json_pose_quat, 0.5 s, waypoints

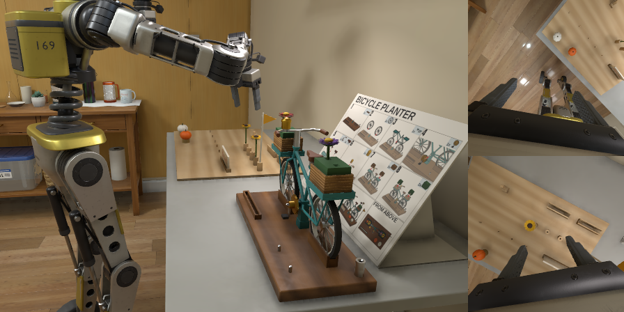R 507 -222 193, 26 5 -97, 17 -99 0, 77. L 354 197 381, 0 0 -100, 0 -100 0, 110. Base. Camera -334 -1144 404, 62 73 -30, 76 -65 1
{"right": {"position": [0.507, -0.222, 0.193], "rotation": [0.013, -0.988, -0.085, -0.131], "gripper": 0.077}, "left": {"position": [0.354, 0.197, 0.381], "rotation": [0.000, -1.000, -0.001, 0.000], "gripper": 0.110}, "base": [0.000, 0.000, 0.000]}

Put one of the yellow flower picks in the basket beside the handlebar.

{"right": {"position": [0.533, -0.178, 0.175], "rotation": [0.019, -0.983, -0.123, -0.131]}}
